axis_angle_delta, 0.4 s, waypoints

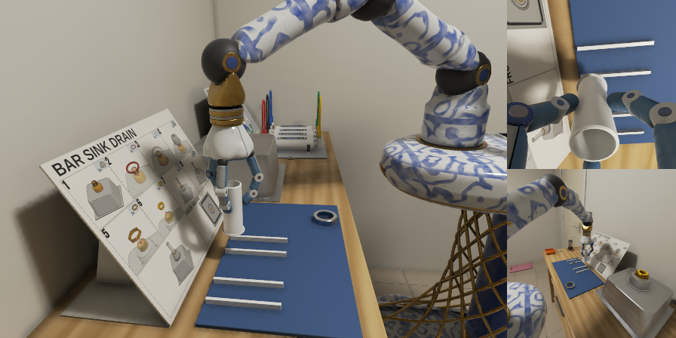R 568 327 930, 1 1 -100, -82 57 0, 34, tips 0 -23 146, 22 13 146, -22 13 147. Base. Camera 433 873 1202, 15 -92 -35, -99 -15 -4

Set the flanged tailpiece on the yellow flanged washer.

position: 2.1 -10.1 6.3; rotation: -0.57 0.82 -0.05 0.3; gripper: 1.9; thumb: 0.0 0.6 -0.2; index: -0.6 -0.4 -0.2; middle: 0.8 -0.5 -0.3
